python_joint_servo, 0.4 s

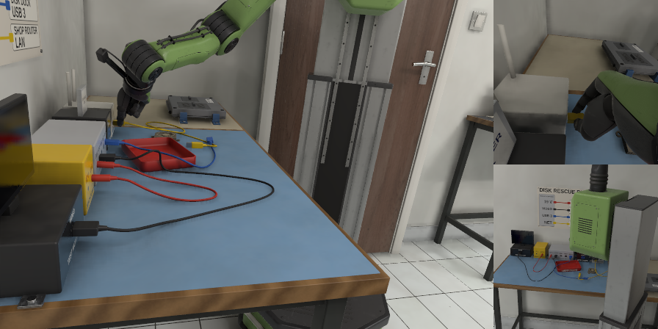R joints 10 38 65 -108 162, 310 -582 41, 3 -45 -89, -99 -15 5, 0, tips 7 45 120, 15 65 125, 7 45 63, -10 43 56. Torso joints 772. Base. Camera 1141 -108 268, -93 -15 -33, -19 98 10
arm.servo_j([0.178, 0.659, 1.127, -1.884, 2.819])
arm.gripper.move(0.000)
arm.move_thumb(0.007, 0.045, 0.120)
arm.move_index(0.015, 0.065, 0.125)
arm.move_middle(0.007, 0.045, 0.063)
arm.move_ring(-0.010, 0.043, 0.056)
torso.move(0.772)
base.move(0.000, 0.000, 0.000)

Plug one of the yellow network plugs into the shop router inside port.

arm.servo_j([0.233, 0.654, 1.047, -1.870, 2.836])
arm.move_thumb(0.022, 0.078, 0.099)
arm.move_index(0.026, 0.016, 0.096)
arm.move_middle(0.007, 0.045, 0.064)
arm.move_ring(-0.010, 0.044, 0.056)
